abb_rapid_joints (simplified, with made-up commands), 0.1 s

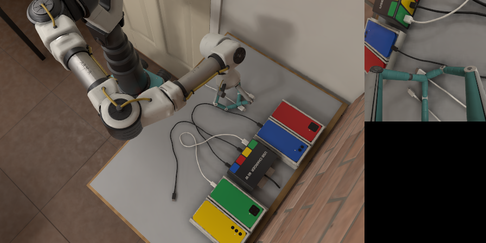R joints 95 27 -95 99 -121 83 88, 633 -38 -11, 46 -10 -88, -86 20 -47, 0, tips 0 -1 164, 8 3 167, -7 3 166. Torso joints 263. Camera 718 -478 955, -24 28 -93, 85 52 -6
MoveAbsJ [94.7,26.8,-94.9,98.5,-121.0,82.8,87.9], v10, fine, tool0;
g_MoveTo 0.0;
Set_thumb [0.0,-1.4,163.6];
Set_index [8.1,2.5,166.5];
Set_middle [-7.4,3.2,166.3];
Set_torso [263.2];

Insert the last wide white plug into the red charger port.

MoveAbsJ [96.2,27.3,-94.4,99.2,-119.6,83.7,87.5], v80, fine, tool0;
Set_thumb [0.0,4.7,159.8];
Set_index [-6.9,-3.5,158.5];
Set_middle [6.4,-3.5,157.8];
